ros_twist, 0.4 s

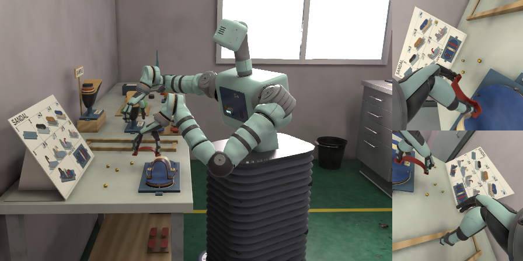R 470 -233 152, 0 1 -100, 95 30 0, 71, tips 13 -3 104, 18 81 105, 3 81 106. L 507 -7 83, 14 20 -97, -85 52 -2, 71, tips 12 0 104, 17 -84 106, 3 -82 105. Base. Camera 1001 1307 548, -45 -85 -27, -88 47 1

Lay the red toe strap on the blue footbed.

right_twist: {linear: {x: 0.000, y: 0.000, z: 0.000}, angular: {x: 0.00, y: 0.00, z: 0.00}}
right_gripper: {position: 0.071}
right_thumb: {thumb_x: 0.000, thumb_y: 0.000, thumb_z: 0.000}
right_index: {index_x: 0.000, index_y: 0.000, index_z: 0.000}
right_middle: {middle_x: 0.000, middle_y: 0.000, middle_z: 0.000}
left_twist: {linear: {x: -0.116, y: 0.059, z: -0.034}, angular: {x: -0.01, y: -0.01, z: 0.14}}
left_gripper: {position: 0.056}
left_thumb: {thumb_x: 0.000, thumb_y: 0.000, thumb_z: 0.000}
left_index: {index_x: 0.000, index_y: 0.000, index_z: 0.000}
left_middle: {middle_x: 0.000, middle_y: 0.000, middle_z: 0.000}
cmd_vel: {linear: {x: 0.000, y: 0.000}, angular: {z: 0.000}}
